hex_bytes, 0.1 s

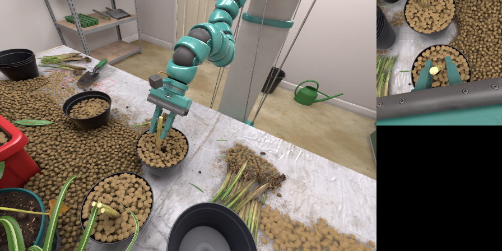R -54 376 328, -30 80 -52, -90 -7 42, 26. Camera 546, 6 72 69, 100 -9 0

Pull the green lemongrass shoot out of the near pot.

7FD80282F8017F680FC2E
